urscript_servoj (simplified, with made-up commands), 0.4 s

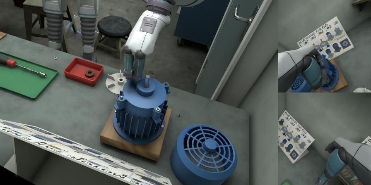R joints 84 37 -62 115 47 -97 64, 682 -70 364, 0 0 -100, 100 0 0, 119, tips 21 -14 152, 30 130 154, 6 130 155. L joints 27 55 -14 117 49 -68 17, 629 350 184, 5 -2 -100, -97 25 -5, 3, tips 24 -41 133, 27 -75 135, 9 -55 93. Torso joints 540. Base. Camera 1102 328 621, -68 6 -73, -4 99 12
right: servoj([1.4590, 0.6509, -1.0748, 2.0146, 0.8162, -1.6891, 1.1168])
right: rq_move(0)
right: set_thumb([0.021, -0.014, 0.152])
right: set_index([0.030, 0.130, 0.154])
right: set_middle([0.006, 0.130, 0.155])
left: servoj([0.4765, 0.9591, -0.2396, 2.0405, 0.8598, -1.1952, 0.3034])
left: rq_move(249)
left: set_thumb([0.024, -0.041, 0.133])
left: set_index([0.027, -0.075, 0.135])
left: set_middle([0.009, -0.055, 0.093])
set_torso([0.540])
set_base([0.000, 0.000, 0.0000])

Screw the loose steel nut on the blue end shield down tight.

right: servoj([1.4597, 0.6505, -1.0750, 2.0152, 0.8157, -1.6903, 1.1171])
left: servoj([0.4607, 0.9485, -0.2405, 2.0478, 0.8095, -1.1922, 0.3416])
left: rq_move(248)
left: set_index([0.026, -0.076, 0.135])
set_base([0.000, 0.000, -0.0001])
